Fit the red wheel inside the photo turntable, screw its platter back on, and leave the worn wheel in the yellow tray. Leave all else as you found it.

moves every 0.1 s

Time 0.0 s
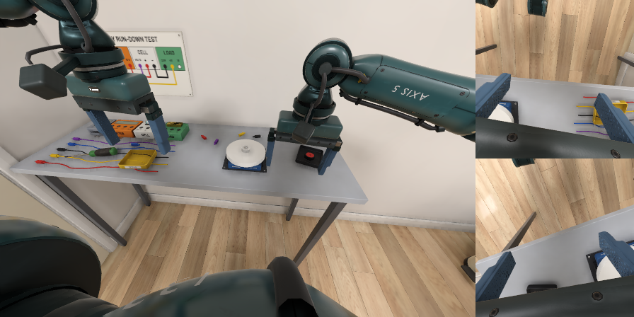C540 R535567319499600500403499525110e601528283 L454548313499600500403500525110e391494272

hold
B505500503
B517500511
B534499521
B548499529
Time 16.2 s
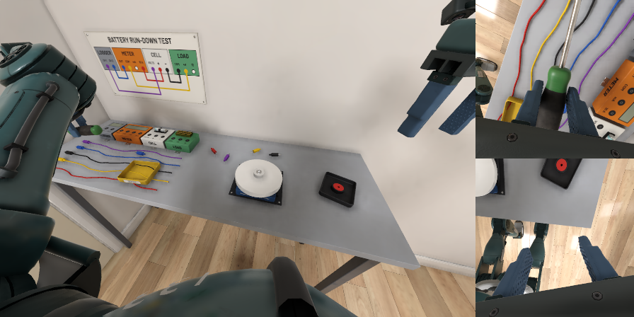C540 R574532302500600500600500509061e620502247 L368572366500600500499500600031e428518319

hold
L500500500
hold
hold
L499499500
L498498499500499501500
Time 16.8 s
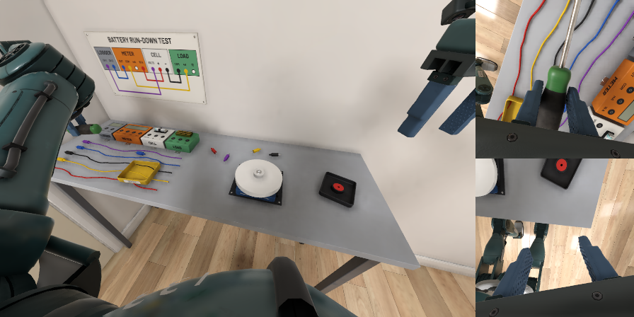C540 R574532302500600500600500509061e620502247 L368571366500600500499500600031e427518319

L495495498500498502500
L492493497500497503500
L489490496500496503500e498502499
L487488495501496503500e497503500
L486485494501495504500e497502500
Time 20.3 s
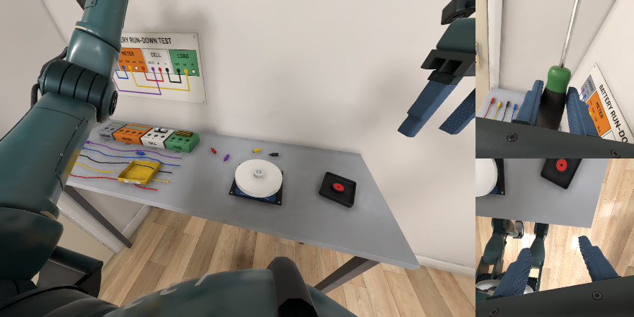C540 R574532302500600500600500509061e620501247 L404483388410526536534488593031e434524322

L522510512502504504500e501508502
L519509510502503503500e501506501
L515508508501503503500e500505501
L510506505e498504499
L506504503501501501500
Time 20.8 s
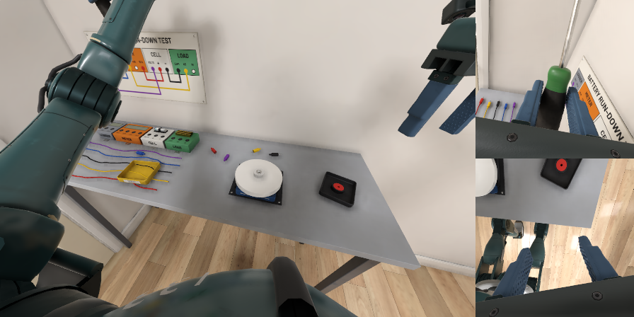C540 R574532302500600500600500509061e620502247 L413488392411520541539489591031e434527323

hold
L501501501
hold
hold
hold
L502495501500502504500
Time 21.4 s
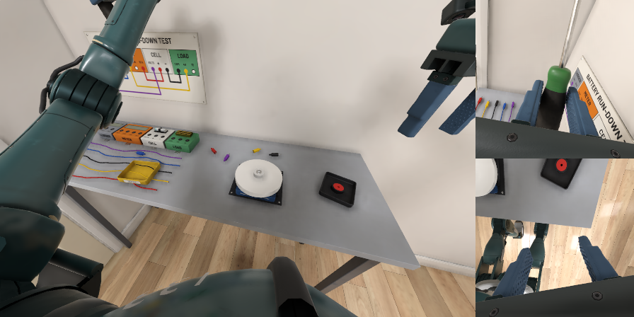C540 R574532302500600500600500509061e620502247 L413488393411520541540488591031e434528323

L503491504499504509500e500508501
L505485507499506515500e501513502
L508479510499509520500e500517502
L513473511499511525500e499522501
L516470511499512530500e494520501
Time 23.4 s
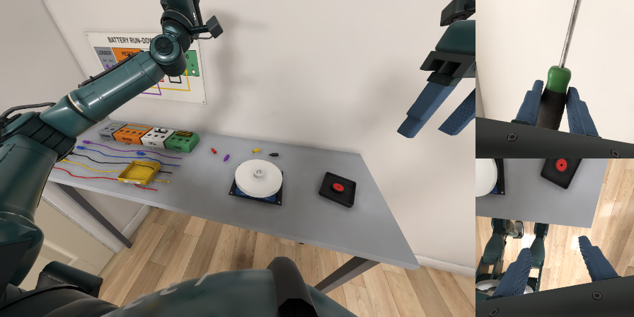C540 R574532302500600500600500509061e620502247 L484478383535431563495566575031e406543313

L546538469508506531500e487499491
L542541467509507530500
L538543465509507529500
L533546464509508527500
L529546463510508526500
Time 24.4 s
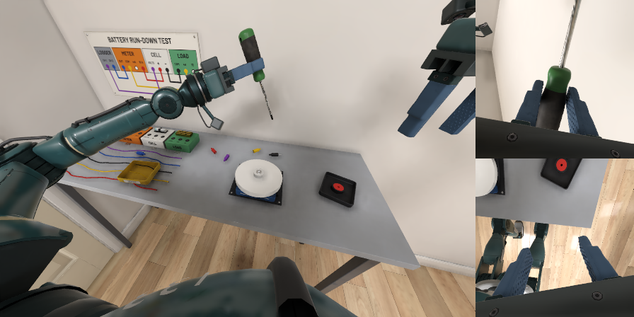C540 R574532302500600500600500509061e620501247 L515521351592475531475524594031e400557306

L505517491504503507500e506525497
R498499501 L506520490504504508500e505518497
R492498506 L508530486505506510500e504518496
R482496512 L510538482507508513500e504517496
R470492520 L511543481508509515500
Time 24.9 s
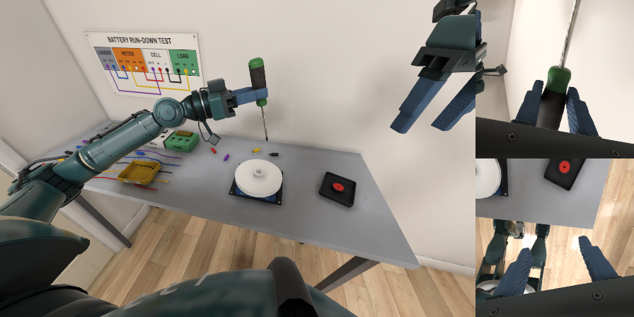C540 R571531305500600500600500509061e617500249 L518534344597489520481511598031e402568304

R460489526 L510541482507509515500
R454488530 L507532485505507511500
R451488532 L505522490504504508500
R451490532e452488531 L503512495
R453493531e452491528
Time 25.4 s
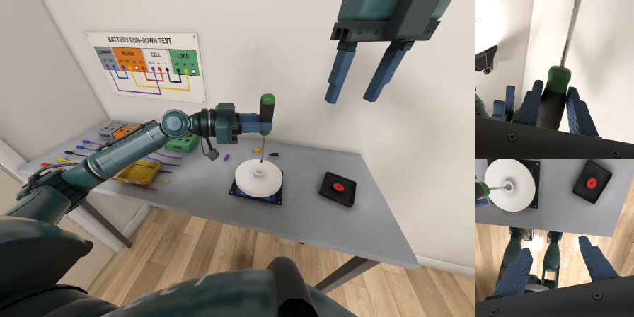C540 R548525320500600499600500509061e597493267 L522549338599505509491500600031e404571303

R454495531e451495526 L500499499500500500500
R456497530e451500524
R458499528e449504521 L500500500
R461500525
R470500520
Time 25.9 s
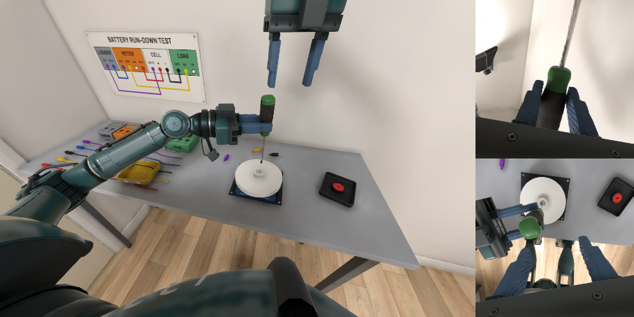C540 R525524334500600499600500509061e570493279 L522549338599506509491500600031e403571303

R480500514
R491500507
hold
hold
hold
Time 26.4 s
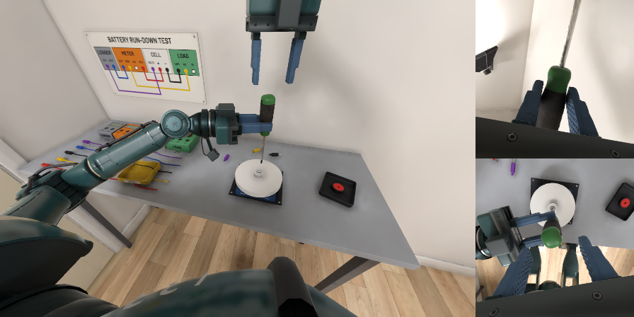C540 R520524338500600499600500509061e562495281 L522549338599506509491500600031e403571304

hold
R499506500500500500493
R497514501500500500488
R497523501
R497527501
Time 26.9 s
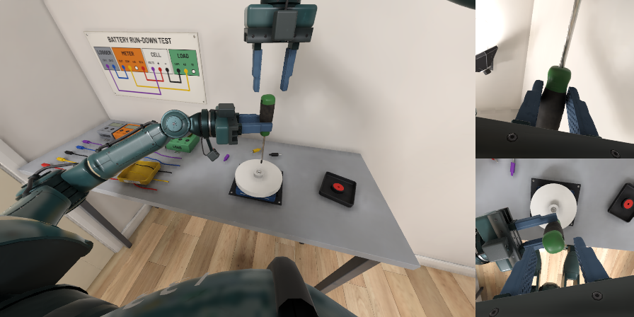C540 R519529338500600500600500509049e564496282 L522549338599506509491500600031e403571303

R498529500
R499527500500500500497
R500522499
R501517500
R500509500
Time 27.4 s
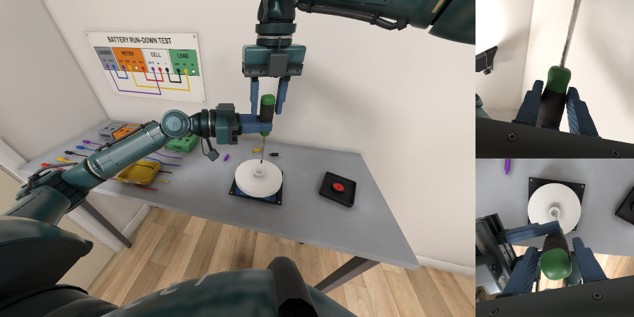C540 R518542338500600500600500509046e569500284 L522549338599506509491500600031e403571304

R500503500
hold
R500500500500500500460
R500500500500500500460
R500500500500500500460
R500500500500500500464
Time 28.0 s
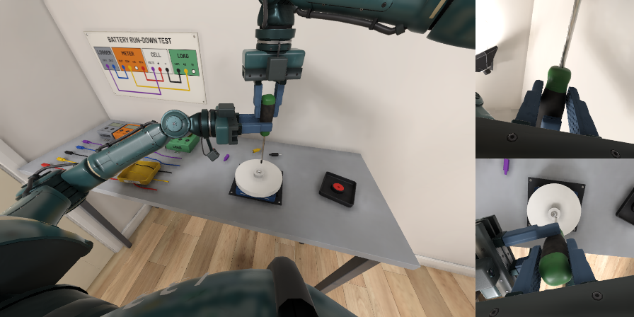C540 R518542338500600500600500509030e569500284 L522549338599506509491500600031e403571303

hold
hold
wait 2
L500500500500500500525
hold
hold
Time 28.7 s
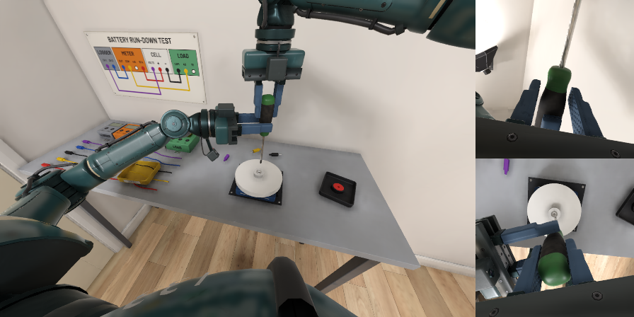C540 R518542338500600500600500509029e569500284 L522549338599505509491500600042e403571303

hold
hold
hold
L495500500
L486499499
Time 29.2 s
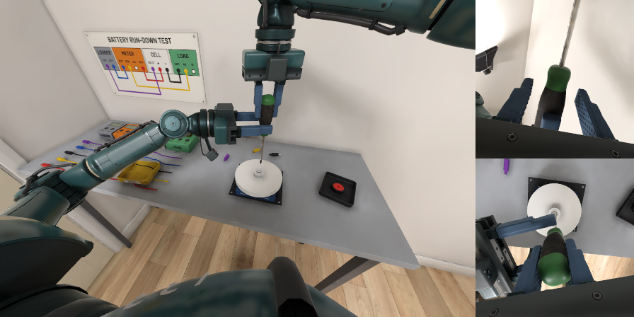C540 R518543338500600500600500509029e569500284 L520549338599505509491500600056e403571303

L472499498500501501500
L458500497500501503500e470493475
R500500500500503500500 L459506498500502508500e472485479
R500500500500508500500 L474515500501505517500
R500500500500516500500 L490521503501508524500
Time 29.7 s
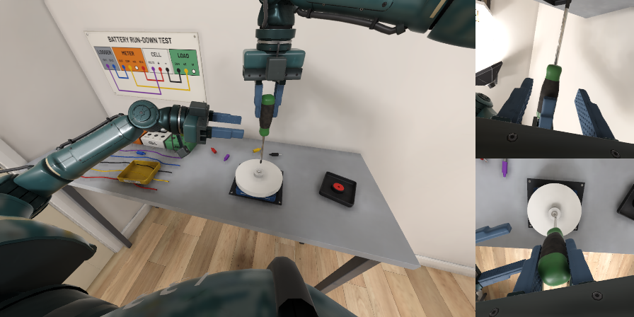C540 R518542338500600500600500501029e569500284 L504552337597522504496498600056e392566295

R500501501500525500500 L498523505501508527500
R500501501501534500500 L501524505501508527500
R500502500501542500500e498491496 L501524505501508526500
R500502500500548500500 L501523505500507526500
R500501501500550500500 L500521504500507524500
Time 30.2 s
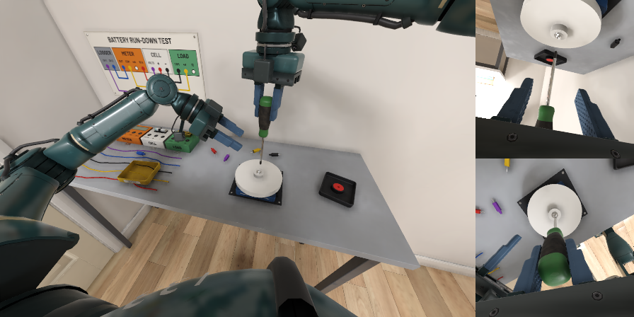C540 R518544339500600500577500436029e568498282 L504564340577564492511499599056e401559307

R500502501500551499500 L500518504501506521500
R500502501500550499500 L500512503501504515500
R500502500500550500500 L500506501501502509500
R500501500500551500500 L499503500500501504500
R500501500500551500500
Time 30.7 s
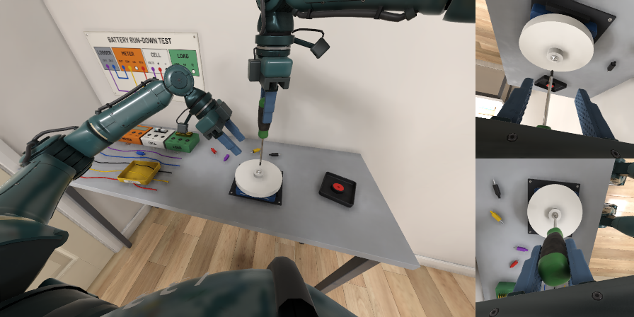C540 R518545339500600500498500400029e566494281 L503569341563577489517500599056e409555313

R499502501500550500500 L500500500
R499502501500546499500
R500501501500539499500e491493495
R500501500500530500500
R500500500500521500500
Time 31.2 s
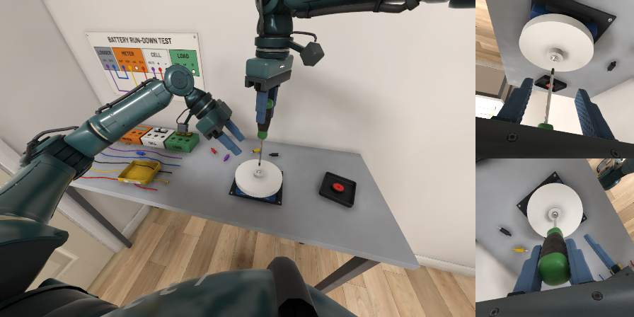C540 R518546339500600500435500424029e562491278 L503569341563577489517500599056e409555313

R500501500500512500500
hold
hold
R500499500500500500500
hold
R500502499
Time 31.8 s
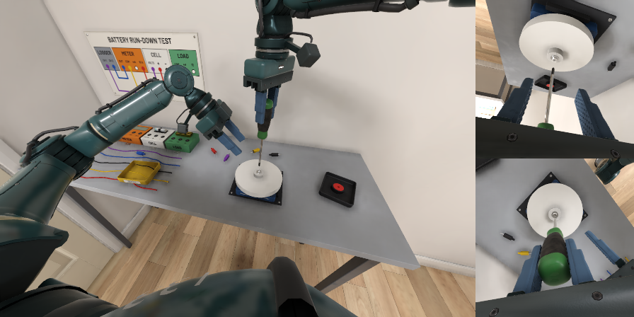C540 R518546340500600500429500429029e562491278 L503569341563577489517500599056e409555313

R501507498
R501509498
R501509499e500499499
R500507499e498499499
R500506499e499499499
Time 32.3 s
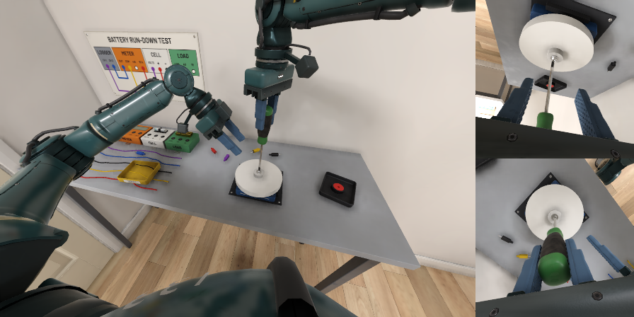C540 R518550339500600500429500429029e563491278 L503569341563577489517500599056e409555313

R500506500 L500500500
R500505501
R500506500500493500500
R499506500500480500500
R499506500500464500500
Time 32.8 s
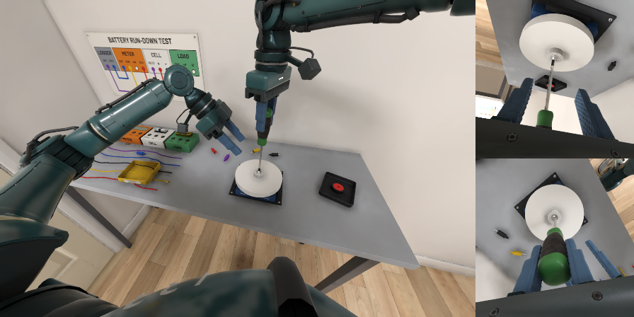C540 R518550339500600500444500417029e563491278 L503569341563577489517500599056e409555313

R500506499499449500500
R500506499499441501500
R501506498499438501500
R501506498499437500500
R501506498499437500500e509510506
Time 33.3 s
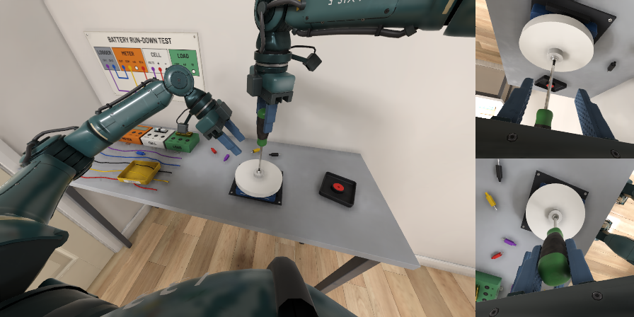C540 R518551338500600502543502410029e569496281 L503569341563577489517500599056e409555313

R502504497498437500500
R502504497498436499500
R503504498498436499500
R503504498498436499500
R504503499498437499500
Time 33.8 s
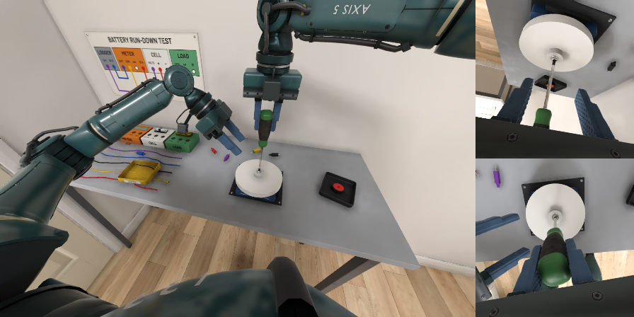C540 R518551338498600502600502498029e573501284 L503569341563577489517500599056e409555313

R504503499498436498500
R504503500498435498500e501510505
R504503500499437498500
R504503501499436498500
R503503502499437498500
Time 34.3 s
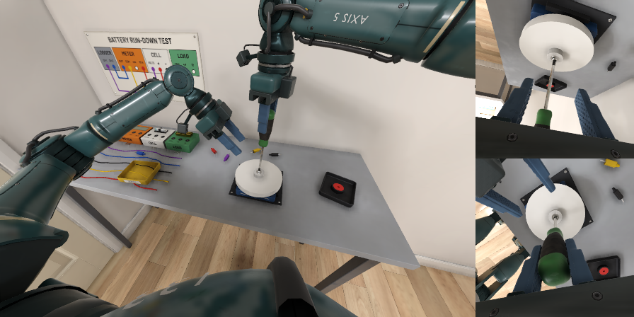C540 R519551338498600500544500590029e575506286 L503569341563577489517500599056e409555313

R503503502499437498500
R502503502500437498500
R502503502500436498500
R501503503500437499500
R501502503500437499500e498505502
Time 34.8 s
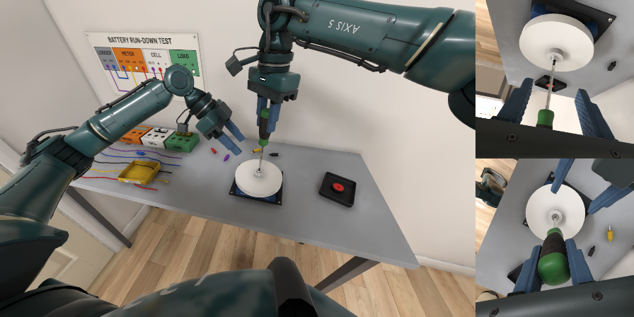C540 R519551339499600499439500579029e574512289 L503569341563577489517500599056e409555313

R500502502501436499500
R500502502501437499500
R499502502500437500500
R499502501500437500500
R499502500500437500500
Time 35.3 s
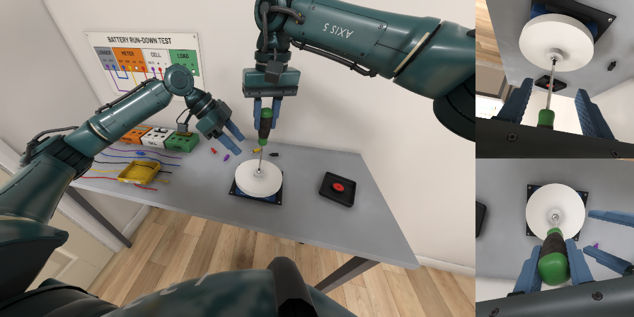C540 R518551339500600500402500480029e573514290 L503569341563577489517500599056e409555313

R499502500500443500500
R499502500500453500500
R499499500500470500500
R500494500
R500491500500506501500
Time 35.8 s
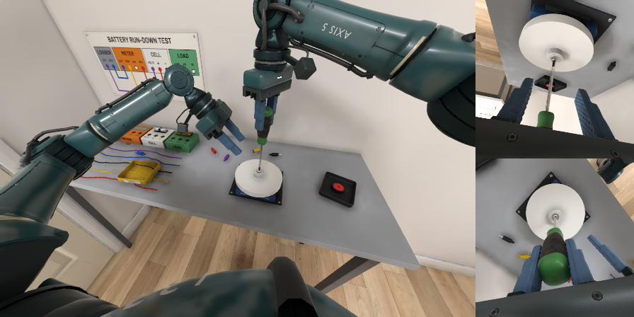C540 R518549339500600500428500431029e573516291 L503569341563577489517500599056e409555313

R500492500500524501500
R501496501500539500500
R502499501500552499500e499490497
R502500500500559500500
R502500500501563500500
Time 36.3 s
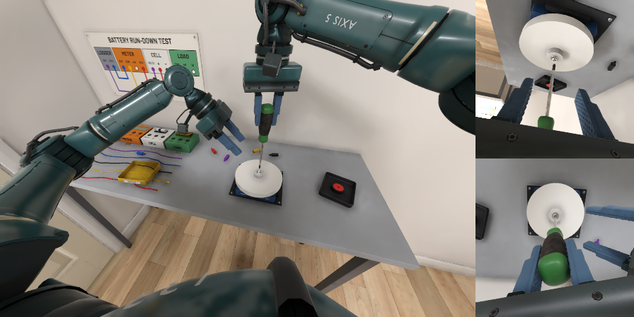C540 R519548339500600500400500507029e573512289 L503569341563577489517500599056e409555313

R502500500500562500500e501492496
R502500500500563500500
R502499499500563500500
R501500499501563500500
R501500498500562499500
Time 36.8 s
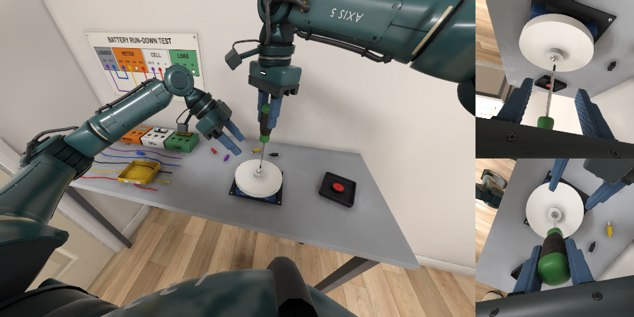C540 R520548339500600500462500593029e573508288 L503569341563577489517500599056e409555313

R501499498500563499500
R500500498500563500500e499489494
R500500498501563500500
R500499498501563500500
R499499498500562499500
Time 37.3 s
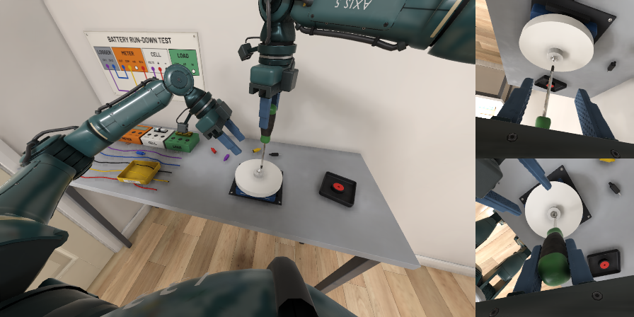C540 R520548338500600500567500574029e573503285 L503569341563577489517500599056e409555313

R498500499500563499500
R498500499500562499500
R499500499501563500500
R499500500501563500500e494487493
R499500500500563500500
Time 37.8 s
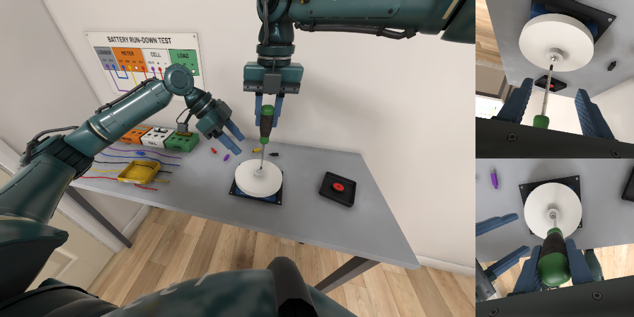C540 R519548338500600500596500473029e571498282 L503569341563577489517500599056e409555313

R498499500500562499500e493492496
R498499501500563499500
R499500501500563500500
R499500501500563500500
R499500501500562499500
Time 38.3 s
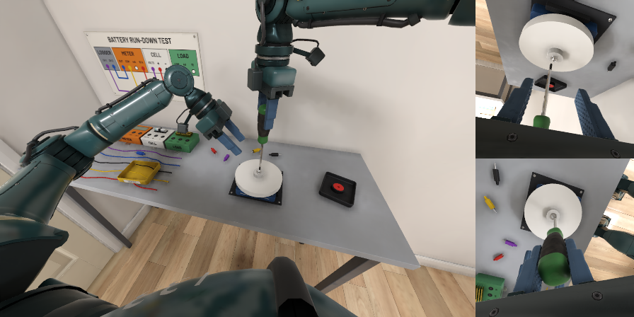C540 R518548338500600500517500402029e567494280 L503569341563577489517500599056e409555313

R499499502500563499500
R500499502500563499500
R501500502500556500500
R501500501500542500500e490492493
R500500500500532500500e481486488
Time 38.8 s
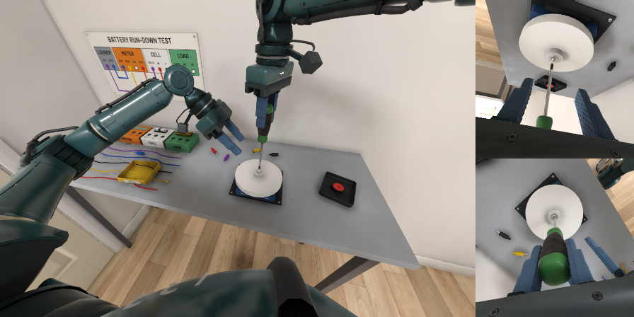C540 R518548339500600500431499428029e562490277 L503569341563577489517500599056e409555313

R500499500500520499500e480487488
R500499500501509499500
R501500500500502500500
hold
hold
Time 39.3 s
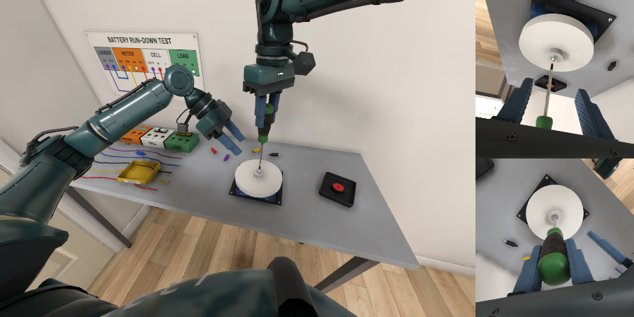C540 R518548339500600500422500437029e557487274 L503569341563577489517500599056e409555313

R500502501
R500505501
R500507501
R500507500
R500506500
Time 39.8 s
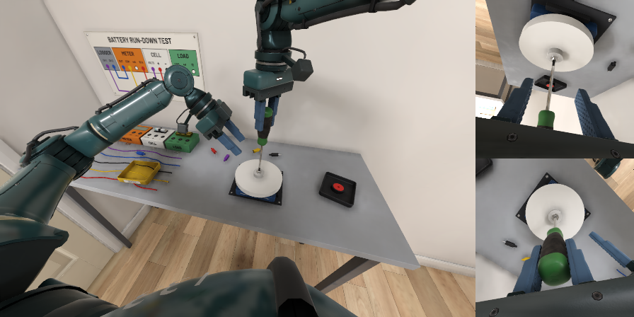C540 R518551339500600500422500437029e557487275 L503569341563577489517500599056e409555313

R500505499500499500500
R500505499500487500500
R499505499499471500500
R499505499499454500500e508506506
R500505499499443501500e511508506
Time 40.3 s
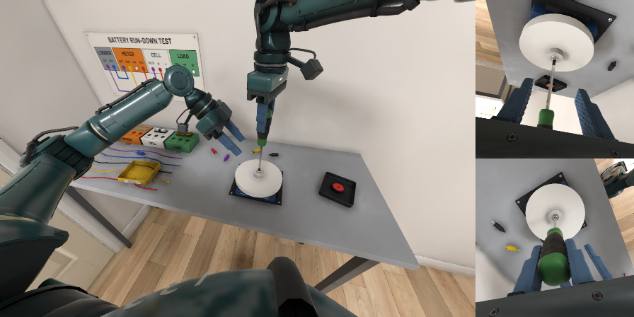C540 R518551339500600501459501409029e559488276 L503569341563577489517500599056e409555313

R500505498499438501500e514509507
R500505498499437500500
R500505498498436500500
R501505498498436500500
R502505498498436500500
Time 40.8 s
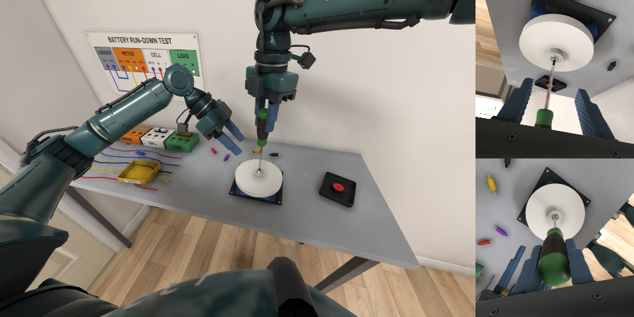C540 R518551339500600501563501423029e566493279 L503569341563577489517500599056e409555313

R502505498498437500500
R502505499498437500500e508512507
R503505499498437499500
R503505499499436499500
R503505500499436499500
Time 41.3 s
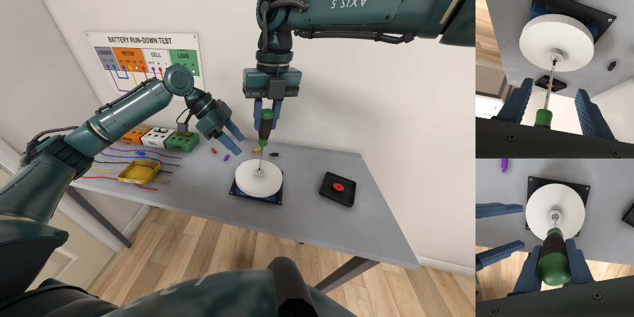C540 R519550338499600501597501523029e571498283 L503569341563577489517500599056e409555313

R503505500499436499500
R503505501499437499500
R503505501499437499500e503510506
R503505502499436499500e501509505
R502505502500436499500
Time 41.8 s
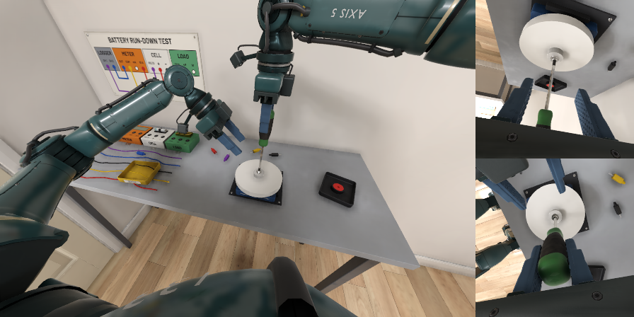C540 R519551339499600500522501598029e573504285 L503569341563577489517500599056e409555313

R502505502500436499500
R501505502500437499500
R501505502500436499500
R500505502500437499500
R500505502500437500500
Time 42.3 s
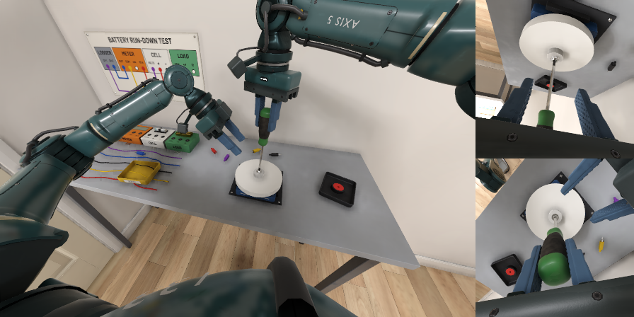C540 R519551339500600500422500563029e573509288 L503569341563577489517500599056e409555313

R500504502500436500500e500507503
R500504502500436500500e501506502
R499504501500437500500
R499504501500438500500
R499504501500449500500
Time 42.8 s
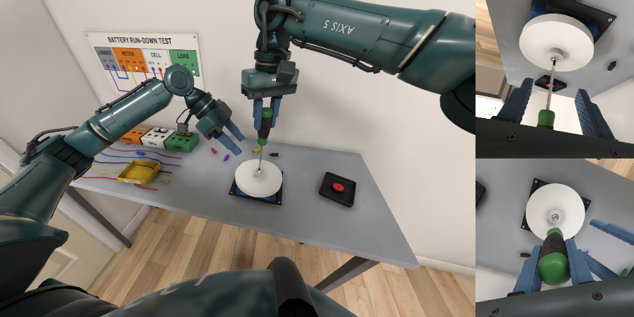C540 R518551339500600500409500459029e573512289 L503569341563577489517500599056e409555313

R500504501500464500500
R500504500500472500500e502511504
R500501500500480500500e500516506
R500496501
R501493501500507501500
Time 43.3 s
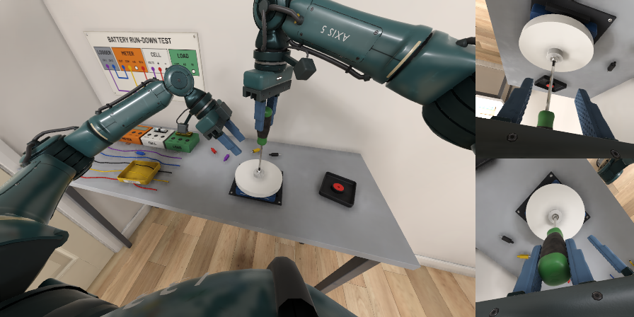C540 R518550339500600500428500431029e573517291 L503569341563577489517500599056e409555313

R501492500500524500500
R501496500500540500500e500489496
R500499501500552500500e499488496
R501499501501560500500
R501500500501562500500
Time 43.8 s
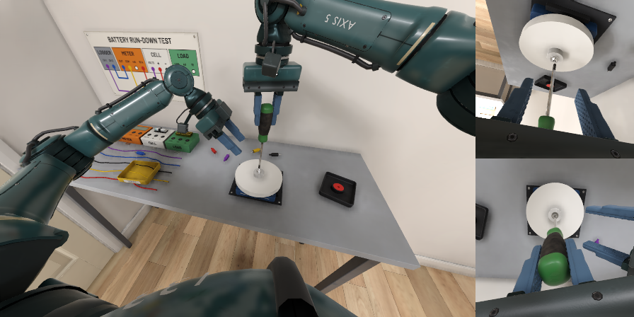C540 R519548339500600500400500508029e572512290 L503569341563577489517500599056e409555313

R502500499500562500500
R501500499500562500500
R501500499500563500500
R501500499500562500500
R501500499500563500500e500490496
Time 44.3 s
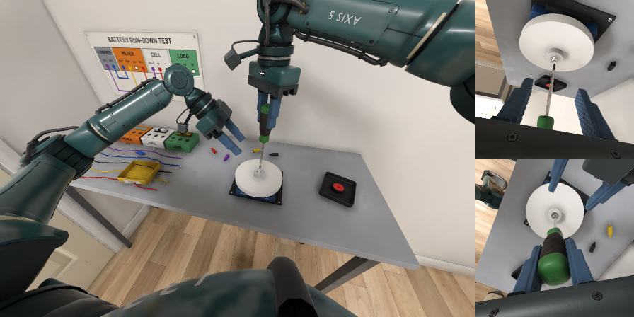C540 R519548339500600500462500593029e573510288 L503569341563577489517500599056e409555313

R501500499501562499500
R500499499501563499500
R500499499500563500500
R500500499500563500500
R499500499500563500500
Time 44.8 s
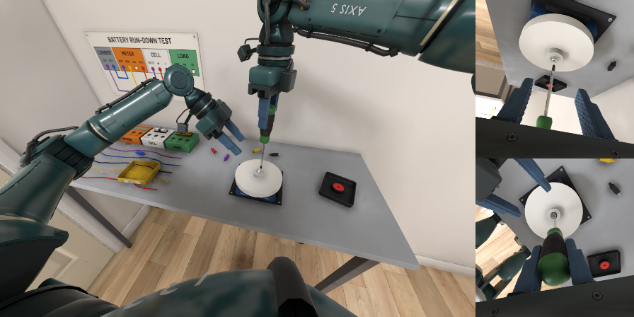C540 R519548338500600500567500574029e573505286 L503569341563577489517500599056e409555313

R499500499500562499500e497488493
R499499499500563499500
R499499500501562499500
R499500500501563500500
R499500500500563500500
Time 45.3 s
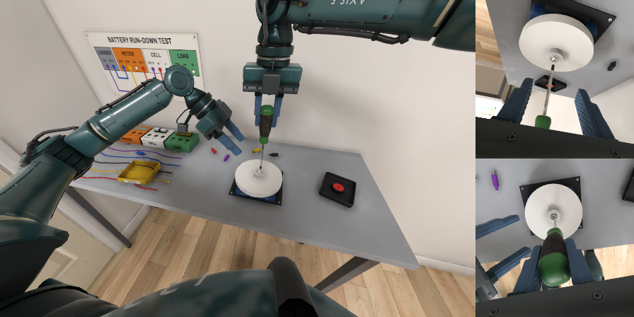C540 R519548338500600500596500472029e571500283 L503569341563577489517500599056e409555313

R499500500500562500500
R499500500500563499500
R499500500500563499500
R499499501500563499500
R499499501500562500500
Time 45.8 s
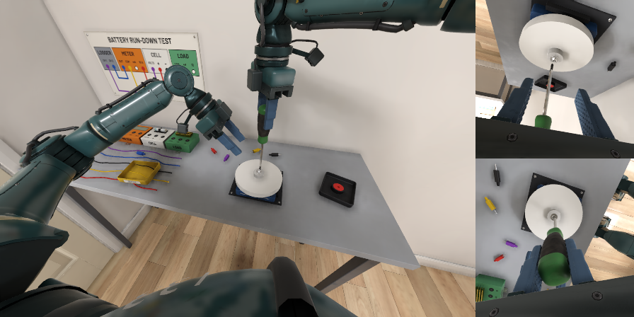C540 R518548339500600500517500402029e567495281 L503569341563577489517500599056e409555313

R500500501500562500500
R501500501500562499500e489489492
R501500501500556499500
R499499501500543499500
R500500500500533500500e480486488
